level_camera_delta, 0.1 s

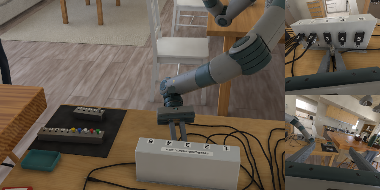R 139 384 1723, -49 7 -87, -87 -14 48, 128. L 104 735 883, 7 44 -90, -100 0 -7, 17. Camera 761, -2 50 86, 100 3 0

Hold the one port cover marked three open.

R500500500500500500500 L501497497500500500483
